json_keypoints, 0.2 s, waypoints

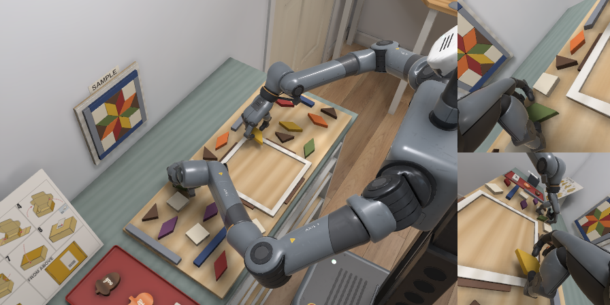R 547 -76 74, 0 -1 -100, 40 92 -1, 18, tips 17 23 108, 26 68 109, 6 45 64, -14 42 56. L 655 200 27, 0 0 -100, -88 47 0, 28, tips 18 -16 108, 27 -76 109, 6 -44 75, -13 -41 67. Camera 133 831 1181, 31 -55 -77, -86 -50 1
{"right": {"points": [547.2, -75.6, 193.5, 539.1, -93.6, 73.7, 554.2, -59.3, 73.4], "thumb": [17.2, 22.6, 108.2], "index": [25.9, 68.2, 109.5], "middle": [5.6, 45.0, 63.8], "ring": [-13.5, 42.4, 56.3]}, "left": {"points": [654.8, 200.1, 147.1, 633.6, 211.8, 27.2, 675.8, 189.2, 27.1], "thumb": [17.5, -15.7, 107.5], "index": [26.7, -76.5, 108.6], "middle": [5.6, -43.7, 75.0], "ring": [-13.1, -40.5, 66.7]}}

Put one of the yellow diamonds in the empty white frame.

{"right": {"points": [541.9, -36.6, 194.4, 540.0, -48.1, 74.4, 542.1, -25.6, 74.4], "thumb": [18.3, 29.3, 105.1], "index": [25.9, 60.1, 106.1], "middle": [5.6, 45.1, 63.8], "ring": [-13.4, 42.4, 56.2]}, "left": {"points": [654.7, 200.4, 147.1, 633.3, 212.2, 27.1, 676.0, 189.2, 27.0], "thumb": [17.6, -15.2, 107.3], "index": [26.5, -77.2, 109.0], "middle": [5.6, -43.7, 75.1], "ring": [-13.2, -40.5, 65.9]}}
